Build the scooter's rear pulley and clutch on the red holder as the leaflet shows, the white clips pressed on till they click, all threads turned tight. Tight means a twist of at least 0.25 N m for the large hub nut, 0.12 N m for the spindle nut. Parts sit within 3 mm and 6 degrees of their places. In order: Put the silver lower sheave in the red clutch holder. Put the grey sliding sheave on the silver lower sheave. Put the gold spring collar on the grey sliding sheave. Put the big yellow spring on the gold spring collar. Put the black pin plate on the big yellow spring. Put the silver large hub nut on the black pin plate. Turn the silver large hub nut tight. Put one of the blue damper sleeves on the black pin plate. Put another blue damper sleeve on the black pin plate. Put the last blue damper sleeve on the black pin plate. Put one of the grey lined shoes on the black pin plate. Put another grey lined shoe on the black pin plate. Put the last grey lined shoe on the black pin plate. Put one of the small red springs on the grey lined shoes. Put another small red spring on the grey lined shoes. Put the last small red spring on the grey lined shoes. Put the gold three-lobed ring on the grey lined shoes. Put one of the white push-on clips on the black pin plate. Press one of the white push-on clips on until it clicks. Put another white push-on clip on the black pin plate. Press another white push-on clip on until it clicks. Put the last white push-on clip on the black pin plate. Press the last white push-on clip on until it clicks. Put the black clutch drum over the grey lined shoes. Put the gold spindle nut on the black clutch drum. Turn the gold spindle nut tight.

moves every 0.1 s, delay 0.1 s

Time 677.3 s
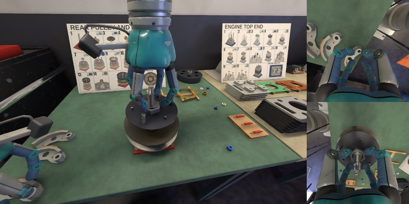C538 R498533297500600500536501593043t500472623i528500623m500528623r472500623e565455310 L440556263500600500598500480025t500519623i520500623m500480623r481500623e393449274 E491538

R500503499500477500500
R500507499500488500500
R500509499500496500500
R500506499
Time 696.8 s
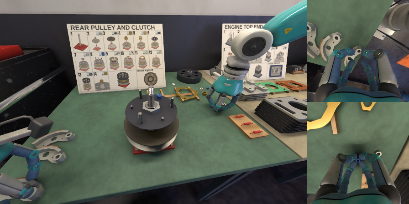C538 R560564326500600500583500444010t500489623i512500623m500512623r488500623e612468299 L440556263500600500598500480025t500519623i520500623m500480623r481500623e393449274 E491538

Rt500504497i494500496m500494496r506500496
Rt500506495i491500494m500490494r509500494
Rt500506496i491500495m500491495
Rr508500496
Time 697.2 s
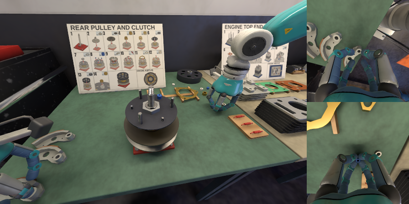C538 R560564326500600500583500444007t500490623i511500623m500511623r489500623e612468299 L440556263500600500598500480025t500519623i520500623m500480623r481500623e393449274 E491538

hold
Ri492500496
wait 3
R501500500
hold
hold
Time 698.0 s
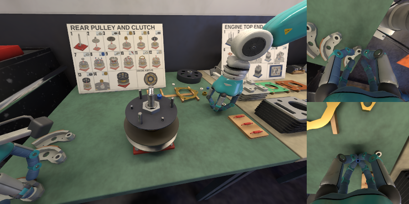C538 R561564326500600500583500444007t500490623i510500623m500511623r489500623e612468299 L440556263500600500598500480025t500519623i520500623m500480623r481500623e393449274 E491538

R500494500
R500488499
R496479498
R490472496e498482500
